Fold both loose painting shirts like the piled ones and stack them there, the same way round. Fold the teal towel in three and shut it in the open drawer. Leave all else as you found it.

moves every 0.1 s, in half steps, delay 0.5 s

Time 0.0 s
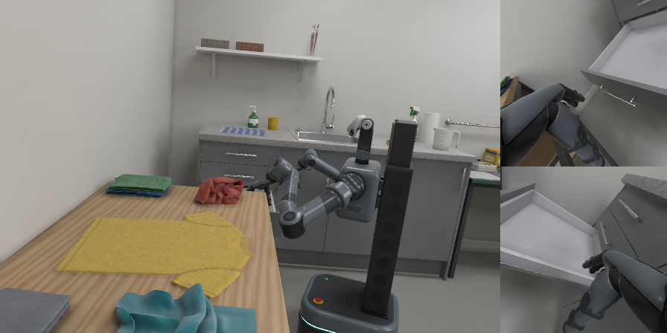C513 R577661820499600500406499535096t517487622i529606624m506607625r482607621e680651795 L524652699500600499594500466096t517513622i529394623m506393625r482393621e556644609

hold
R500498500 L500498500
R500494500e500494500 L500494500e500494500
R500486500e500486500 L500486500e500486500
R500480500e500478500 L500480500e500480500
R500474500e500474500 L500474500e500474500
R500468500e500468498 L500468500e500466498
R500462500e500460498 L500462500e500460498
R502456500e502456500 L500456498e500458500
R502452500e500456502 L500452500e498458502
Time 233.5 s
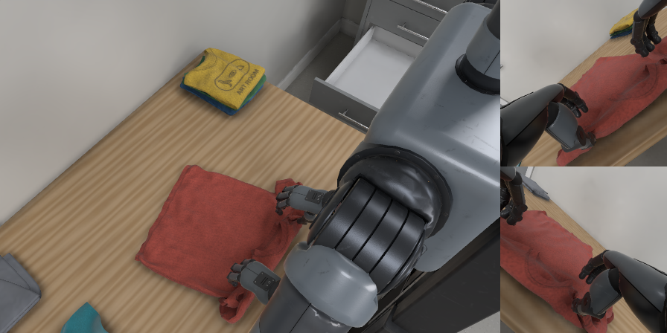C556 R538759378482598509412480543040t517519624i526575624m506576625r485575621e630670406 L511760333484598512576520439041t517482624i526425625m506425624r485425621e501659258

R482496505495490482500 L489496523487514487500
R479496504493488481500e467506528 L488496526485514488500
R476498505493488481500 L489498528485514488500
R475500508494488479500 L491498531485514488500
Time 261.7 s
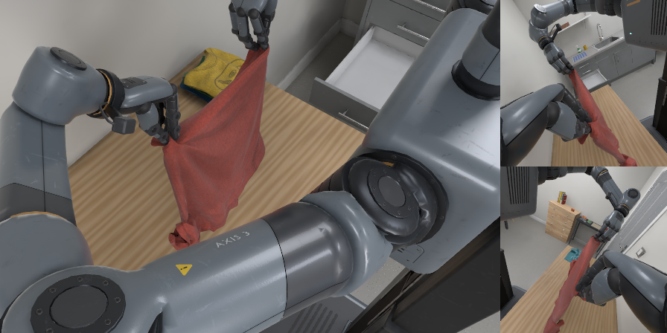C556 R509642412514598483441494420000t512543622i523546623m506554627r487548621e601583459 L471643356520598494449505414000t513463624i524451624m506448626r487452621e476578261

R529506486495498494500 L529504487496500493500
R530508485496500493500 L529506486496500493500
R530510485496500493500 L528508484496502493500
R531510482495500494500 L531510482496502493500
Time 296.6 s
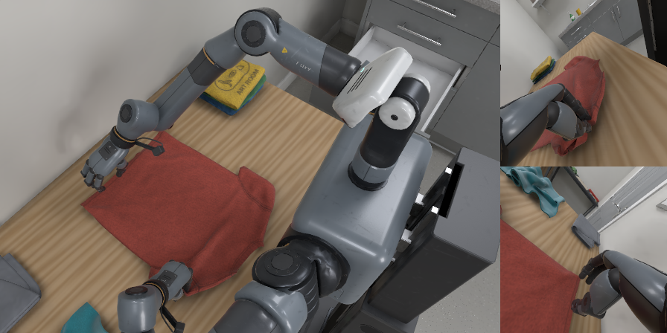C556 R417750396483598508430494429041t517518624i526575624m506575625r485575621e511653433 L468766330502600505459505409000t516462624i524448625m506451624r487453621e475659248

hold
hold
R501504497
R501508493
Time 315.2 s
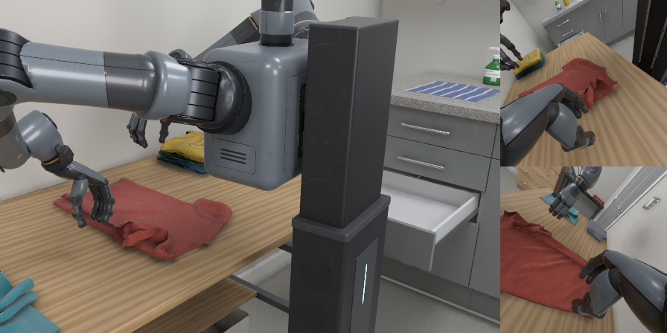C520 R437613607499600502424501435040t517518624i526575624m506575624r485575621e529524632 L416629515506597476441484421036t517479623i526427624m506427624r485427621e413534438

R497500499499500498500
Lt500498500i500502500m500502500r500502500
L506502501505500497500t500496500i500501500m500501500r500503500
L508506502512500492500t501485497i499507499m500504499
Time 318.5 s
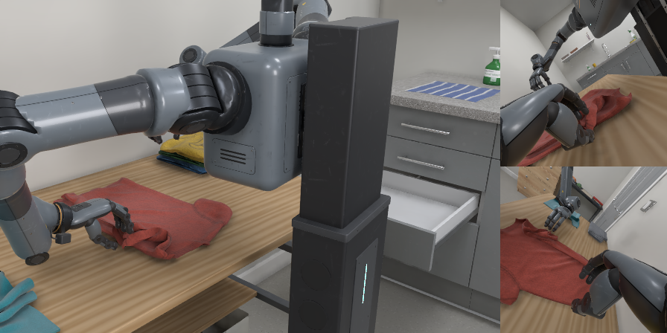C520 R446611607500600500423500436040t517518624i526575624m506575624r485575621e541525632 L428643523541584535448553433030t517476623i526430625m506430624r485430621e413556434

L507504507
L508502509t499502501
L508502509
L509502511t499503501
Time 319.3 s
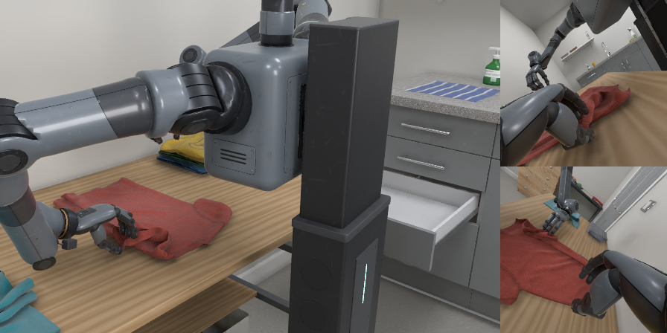C520 R446611607500600500423500436040t517518624i526575624m506575624r485575621e541525632 L429647525541584535448553433028t518475623i526430625m506430624r485430621e412559436

L506504506t498505500
hold
hold
hold
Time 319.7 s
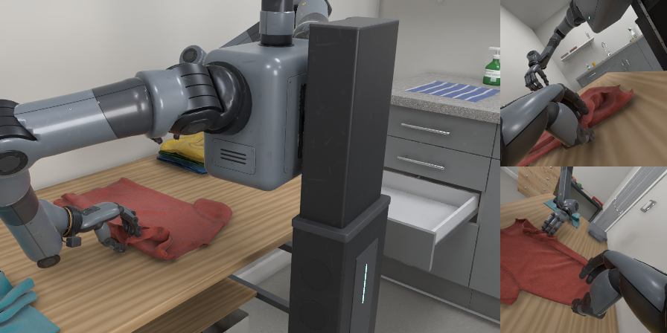C520 R446611607500600500423500436040t517518624i526575624m506575624r485575621e541525632 L431647527541584535448553433028t517475624i526430625m506430624r485430621e411559437

hold
L501502502t500497501i499506500m500504501r500504500
L501498502t500496500m500504500
L501496502t500495500i499506500m500505500r500504500
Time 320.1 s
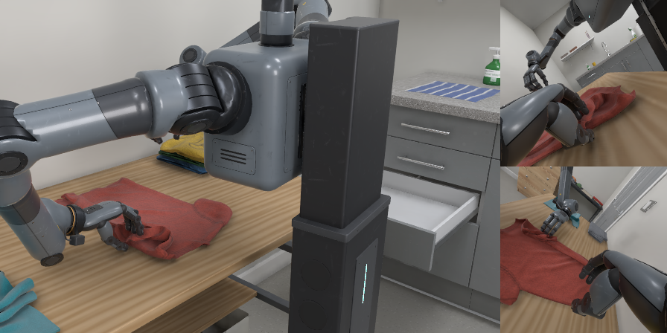C520 R446611607500600500423500436040t517518624i526575624m506575624r485575621e541525632 L432647528541584535448553433029t517476624i526430625m506430624r485430621e411560437

L500492500t500495500i499506500m500505500r500504500
L502492499t500496500i499506500m500505500r500504500
L502492499t500496500i499506500m500505500r500504500
Lt500495500i499506500m500505500r500504500
Lt500495500i499507500m500505500r500504500
Lt500495500i499507500m500505500r500504500
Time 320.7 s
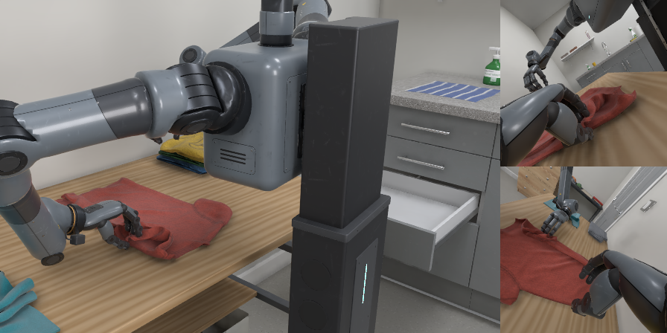C520 R446611607500600500423500436040t517518624i526575624m506575624r485575621e541525632 L432647529541584535448553433019t517472624i525437625m506435624r486434621e411560437

Lt500495500i499508499m500505500r500504500
Lt500494500m500506500r500504500
Lt500493500m500506500r500504500
Lt500497499m500507499r500504500
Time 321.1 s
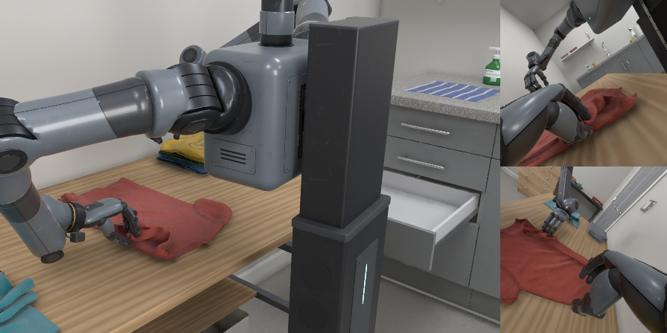C520 R446611607500600500423500436040t517518624i526575624m506575624r485575621e541525632 L433645528541584535448553433009t517467624i524443625m506441625r486438621e411559436

Lt502487496i499507498m500504498r501508500
Lt504470488i499517493m500508495
Lt507457478i498524488m500512493
Lt508455474i498527486m500513492
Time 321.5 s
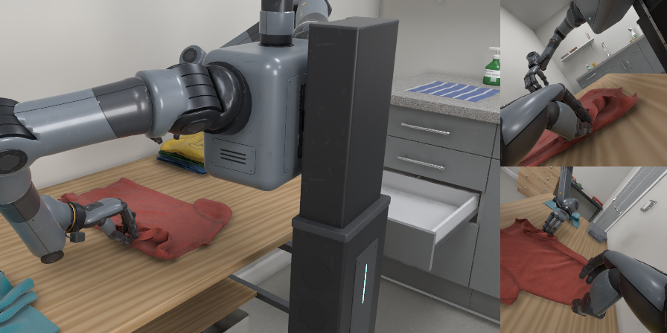C520 R446611607500600500423500436040t517518624i526575624m506575624r485575621e541525632 L433645528541584535448553433000t516464625i524449625m506447626r487444621e411559436

hold
hold
Lt509457475
hold
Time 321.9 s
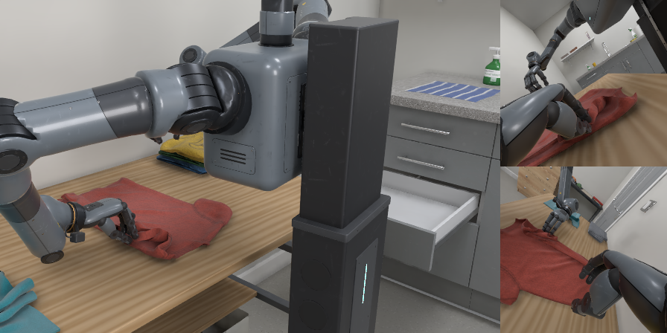C520 R446611607500600500423500436040t517518624i526575624m506575624r485575621e541525632 L433645528541584535448553433000t516463625i524449625m506449625r487452621e411559436

Lt510463478i499515491
L501498502
L502488503
L504474507
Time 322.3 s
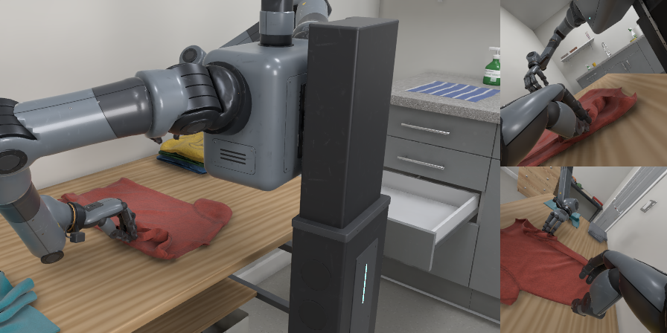C520 R446611607500600500423500436040t517518624i526575624m506575624r485575621e541525632 L433645528541584535448553433000t513459623i524451624m506447625r487453621e411559436

L508468512498500501500
L512466516498500504500
L516468521495500508500
L519472526490500511500
L520478528489500512500
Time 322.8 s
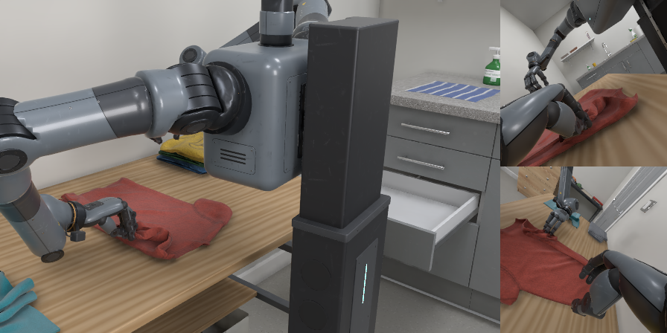C520 R446611607500600500423500436040t517518624i526575624m506575624r485575621e541525632 L433644529541584535448553433000t513455622i523460621m506445626r487453621e411558436

L521484529489498512500
L522490527489498512500
L521494525489500512500
L517496523490500511500
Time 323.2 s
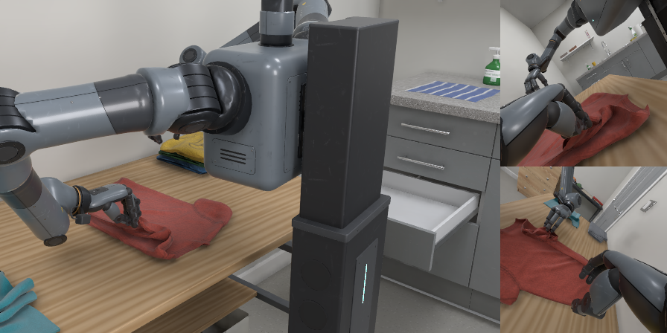C520 R446611607500600500423500436040t517518624i526575624m506575624r485575621e541525632 L435637532539586533446550432000t513455622i523460621m506445626r487453621e412554436

L515498519493500507500m500518491
L509500511496500505500
hold
hold
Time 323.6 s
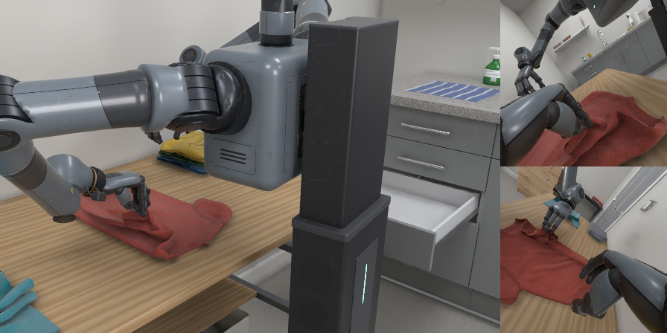C520 R446611607500600500423500436040t517518624i526575624m506575624r485575621e541525632 L439634538531591526443540428000t513455622i523460621m506445626r487453621e410550439

hold
hold
hold
hold
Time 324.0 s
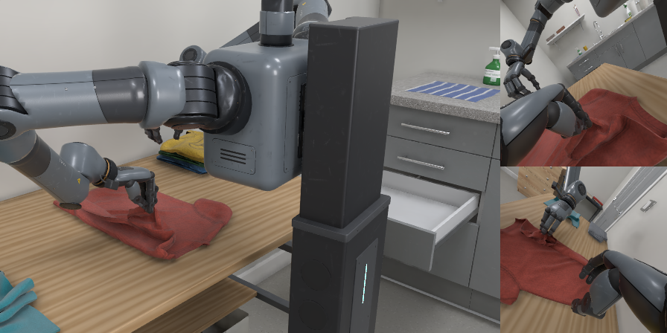C520 R446611607500600500423500436040t517518624i526575624m506575624r485575621e541525632 L442634542525595520441531426000t513455622i523460621m506445626r487453621e407548444

L508502509498500501500
L519506519496500505500
L525510524495498508500
L527512528495498508500
L527516528494500506500
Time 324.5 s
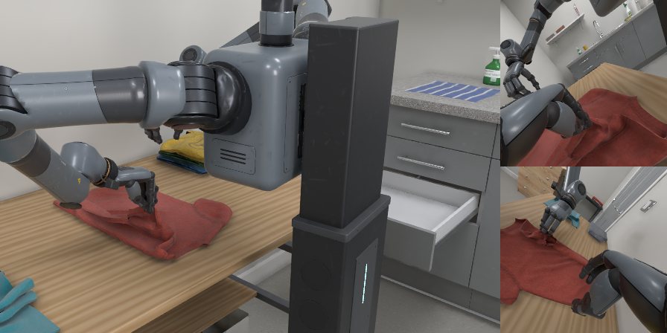C520 R446611607500600500423500436040t517518624i526575624m506575624r485575621e541525632 L442634542524595520441531426000t513455622i523460621m506445626r487453621e407548444

L526522526494500506500
L525524524495500508500
L523526521495500508500
L520524516496498505500
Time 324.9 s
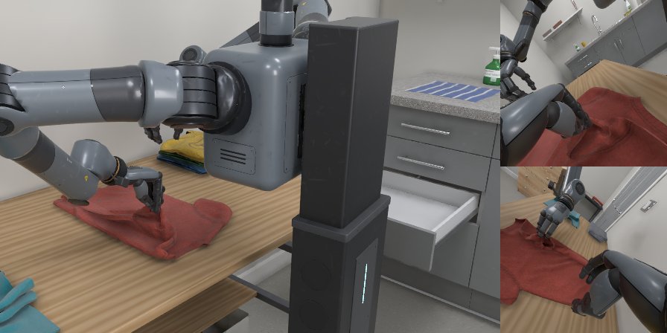C520 R446611607500600500423500436040t517518624i526575624m506575624r485575621e541525632 L445635546521596518440527424000t513455622i523460621m506445626r487453621e405548449

L515520512498498504500
L509512506499500503500
hold
hold
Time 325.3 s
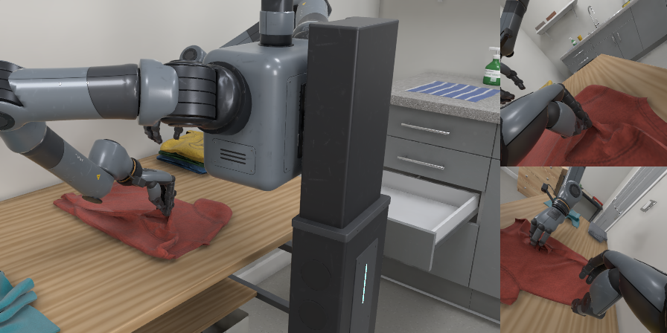C520 R446611607500600500423500436040t517518624i526575624m506575624r485575621e541525632 L451641552516598513439520423000t513455622i523460621m506445626r487453621e402549460

hold
hold
L502502503498500501500t510465479i499514491m500517491r500499500
L503504505t507480490i500500499m500508495r499492501
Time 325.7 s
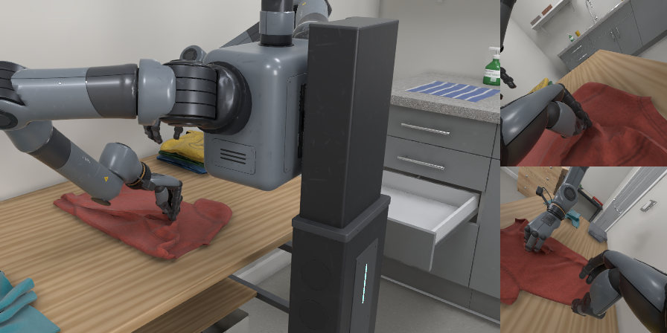C520 R446611607500600500423500436040t517518624i526575624m506575624r485575621e541525632 L453644554514598512439517423000t513455622i523460621m506445626r487453621e401551467

L505504504497500502500t504508500i502481503m500492498r499483501
L505504504t502524502i503468505m500484499r498480501
L505504504498500501500t505530503i502474504m500485499r498481500
L505502504498500501500t504524502i502479502m500488499
L506484510t502509500m500495499
L507466515499500503500t500501500m500499500
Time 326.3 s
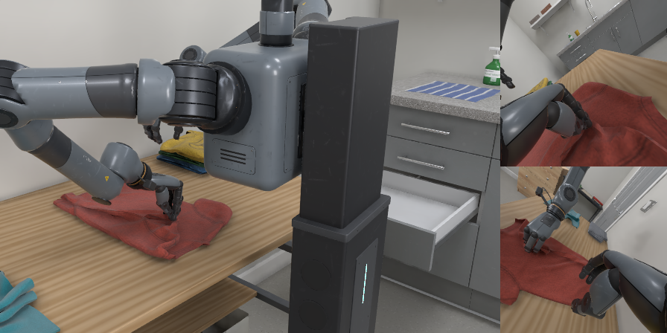C520 R446611607500600500423500436040t517518624i526575624m506575624r485575621e541525632 L454645555513599511439517423000t513454622i523459621m506444626r487450621e401551468

L503458512
L495458508500498504500
L490458506500496504500
L487462506500496504500
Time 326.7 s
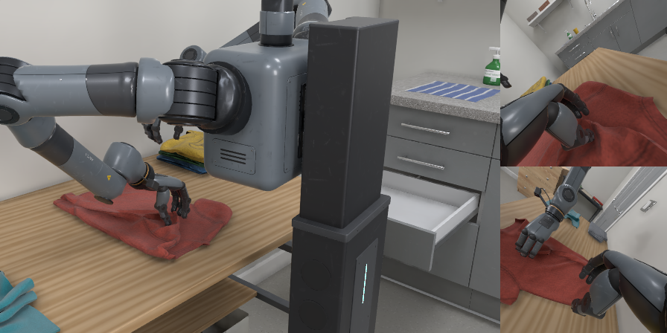C520 R446611607500600500423500436040t517518624i526575624m506575624r485575621e541525632 L455645556512599509439515422035t517480624i526430625m506427624r485427622e401550471

L490476504
hold
hold
hold
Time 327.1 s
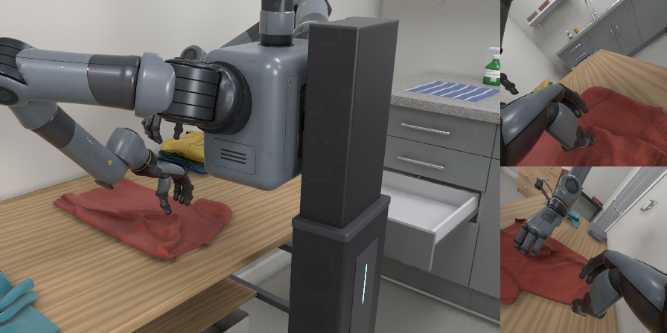C520 R446611607500600500423500436040t517518624i526575624m506575624r485575621e541525632 L455637558510599509439513422038t517481624i526426625m506426624r485425621e402541474

R514500496497498499500 L488490510501500502500
R527500490 L475480523500498504500
R536502486496496498500e533514500 L465474531502496506500
R541502486496496498500 L462472534
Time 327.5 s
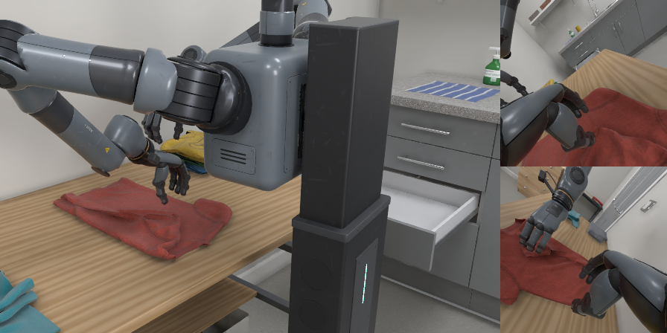C520 R446611607500600500423500436040t517518624i526575624m506575624r485575621e541525632 L453632559508599510440512421038t517481624i526426625m506426624r485425621e403536473

R542504485493496497500 L457470537500498504500
R544504479493494497500 L455472541502496506500
R547508477493494497500 L450476544503494508500
R547508477493494497500 L449480547502496506500
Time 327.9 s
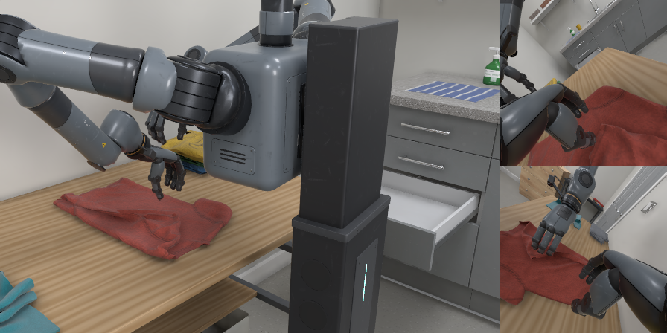C520 R449611606500600498424499435040t517518624i526575624m506575624r485575621e544525632 L449629562506599510441511420038t517481624i526426625m506426624r485425621e403533474

R546508475493494497500 L448488549502496506500
R546512475492494495500 L448496552502496506500
R545516474492494495500 L453500556503496505500
R544520472495494496500 L459502562503494505500
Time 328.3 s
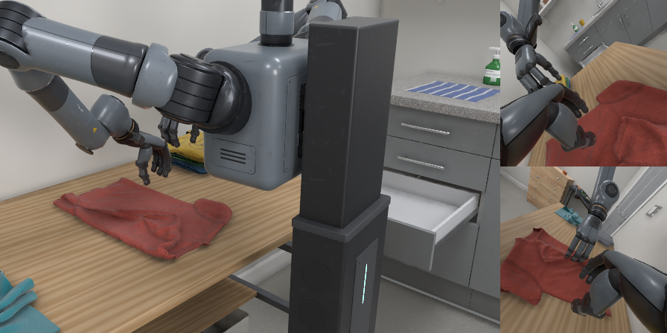C520 R459612602502600494426498432040t517518624i526575624m506575624r485575621e552528631 L439623571502599511442510419038t517481624i526426625m506426624r485425621e404528477

R542524473495494496500 L466502566503494505500
R540528474495494496500 L471504570503496505500
R536530475495494496500 L479506571502496506500
R533530477495496496500 L483508570502496506500
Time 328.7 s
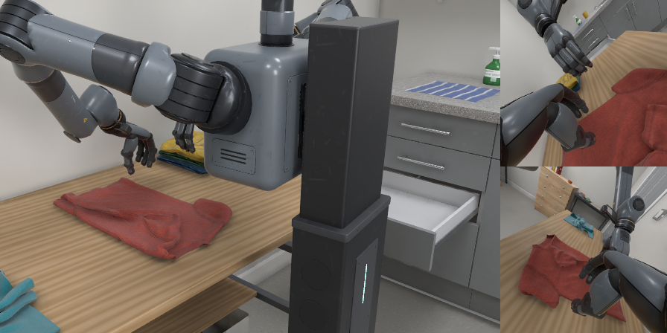C520 R470614597505599489429496429040t517518624i526575624m506575624r485575621e559529629 L428621582497599512444508417038t517481624i526426625m506426624r485425621e405527483

R531530478495496496500 L485508566503496505500
R528530480497496495500 L487510561502496503500
R521528482498496497500 L489510554502496503500
R518524484 L493510545
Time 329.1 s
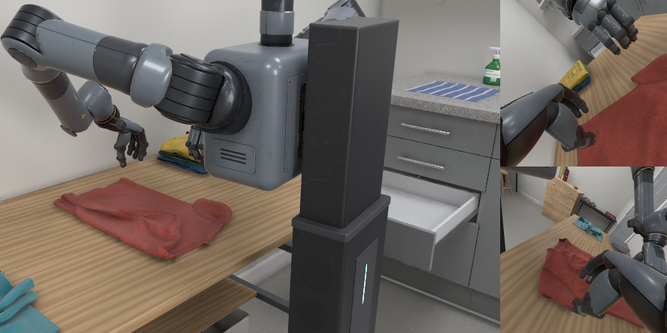C520 R479620591508599486433495426040t517518624i526575624m506575624r485575621e564531628 L420621596493599513447508416038t517481624i526426625m506426624r485425621e406531494

R510512489499498498500 L497506525
L500502507501500502500
hold
R500500500
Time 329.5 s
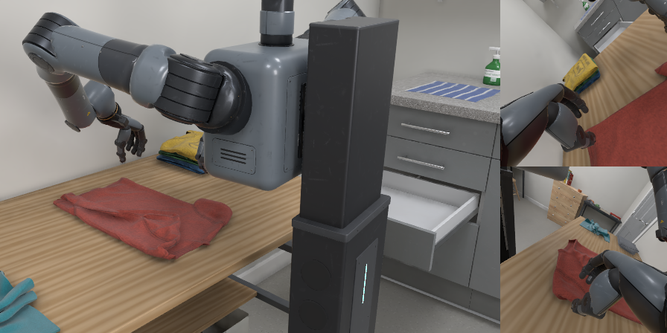C520 R485626586512598483435495424040t517518624i526575624m506575624r485575621e565533628 L417623611490599514449507414038t517481624i526426625m506426624r485425621e410535506

hold
hold
R495508492e494510506 L495510510t500497500i500501500r500503499
R489518483e480514513 L487520520t500490498i500505499m500502499
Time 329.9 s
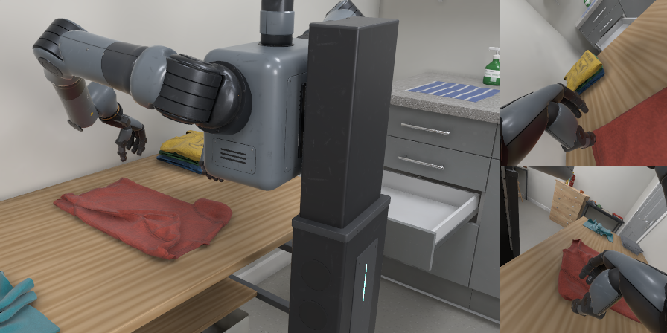C520 R487628584513598483436495424040t517518624i526575624m506575624r485575621e564533628 L416624615489598514450507414038t517481624i526426625m506426624r485425621e413538512

R485528481 L483532525t500497500i500501500m500501500r500502500
R483532480 L481536526t501491498i500505499m500503499
R485536481 L483542522t500503501i500499501m500501501
R489538483 L487544520
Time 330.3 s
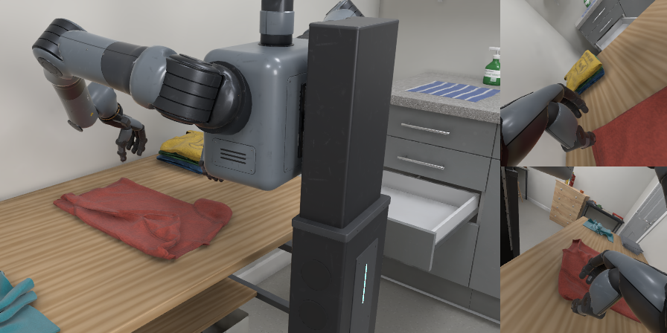C520 R487629584513598483436495424040t517518624i526575624m506575624r485575621e564533628 L416624615489598514450507414038t517481624i526426625m506426624r485425621e413538511

R492540488 L492548514
R497540495 L495548508
R499540498 L497546502t500501500
R500540500 L498544501
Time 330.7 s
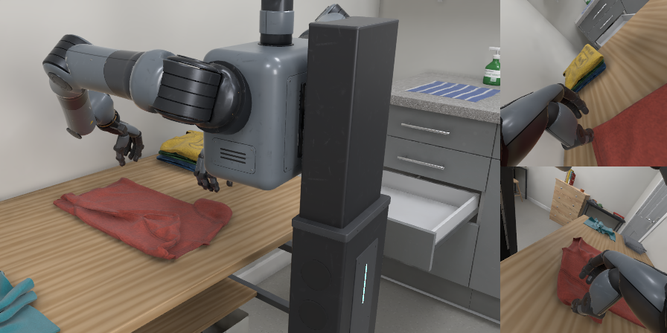C520 R484635580513598483436495424040t517518624i526575624m506575624r485575621e557537632 L412632621489598514449507414027t517473623i526431624m506428624r485428621e415546516

R500534500 L500538500
R500528500 L502532499
R500516500 L500518500
L502514499
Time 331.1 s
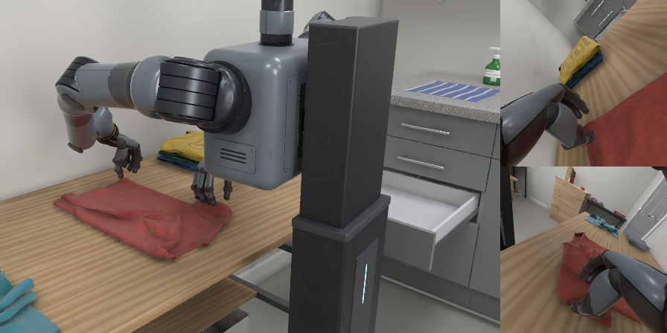C520 R483644577513598482436495424040t517518624i526575624m506575624r485575621e550541634 L410642623489598514449507414033t517477624i526428625m506428625r485428621e418557520

hold
Rm500501501
Rr500501501
hold
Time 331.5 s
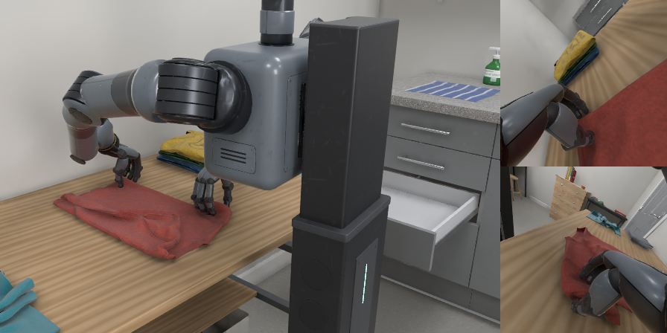C520 R482650577512598482436494424040t517518623i526575624m506575624r485574621e548546635 L410648623488598514450507414033t516478624i526428625m506428625r485428621e421564521

Lt502501501
Rm500501501r500502501
Rt500505500i500496500m500496500r500495500 Lt501496500i499507499m500506499r500505500
Lt501495500m500506500
Ri500496500m500496500 Lm500505500r500505500
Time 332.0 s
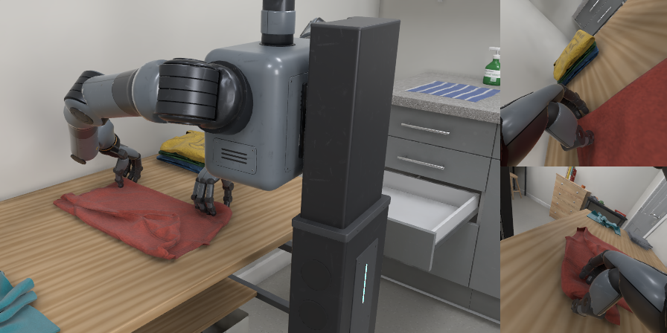C520 R482650577512598483436495424041t517518623i526575624m506575624r485575621e548546635 L410648623488598514450506414033t516477623i526428625m506428625r485428621e421564522

Rt500505500i500496500m500496500r500495500 Lt501495500i500504500m500505500r500505500
Rt500505500m500496501r500495500 Lt501494500m500505500r500505500
Rt500506500i500496501m500496501r500495500 Li500504501m500505500r500506500
Rt500506500m500496501r500495500 Lt501493500i500504500m500505500r501506500
Rt500506500i500495500m500495500r500495500 Lt501492500i499505500m500505500r501506500
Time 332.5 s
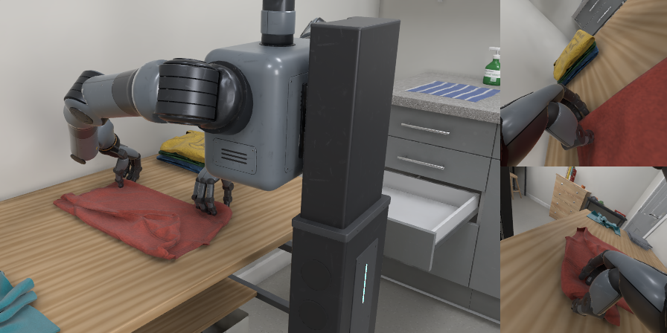C520 R482650577512598483436494424037t517519624i526572624m506572624r485571621e548546635 L410648623488598514450506414026t516476624i525434624m506433625r486432621e421564522

Rt500506499i499493499m500495500r500495500 Lt501492500i499506500m500505500r501506500
Rt500506500i499493500m500496501r500495500 L502514503t501491499i499505500m500506500r501506500
Rt500506500m500496501r500496500 Lt501490499i499506500m500506500r501506500
Rt500505500i500495500m500499501r500496500 Lt501490499i499506500m500506500r501506499
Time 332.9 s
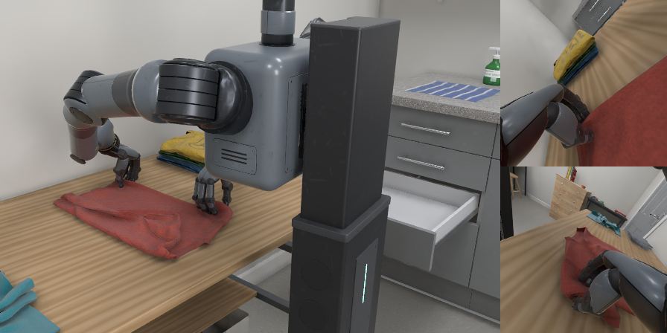C520 R482650577512598483436494424029t517522624i525568625m506567624r486567621e547546635 L410648623488598514450506414019t516474624i525438625m506439625r486439621e421564522

Rt500506500i499494500m500502501r500496500 Lt502491499i499507499m500506500r500505499
Rt500506500i499494500r500496500 Lt502490499
Rt500506500i499493500r500496500 Lt502493498i500503499m500502498
Rt500506500i499493499m500502501r500496500 Lt504476492i499511496m500507496
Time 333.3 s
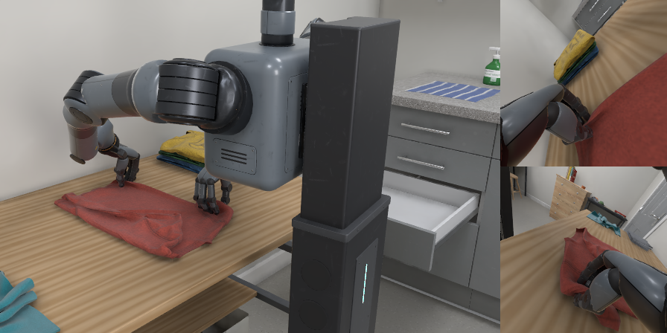C520 R482650577511598483436494424016t517528624i525560625m506562624r486561621e548546635 L410648623488598514450506414008t515470625i524445625m506446625r487447621e421564522

Rt500507500r500496501 Lt506461483i498519491m500512494
Rt500508499i500494498r500496501 Lt508452474i498525486m500515492
Rt500511496i499492497m500499500r500499500 Li498524487
Rt503528489i499482493m500493498r500497499
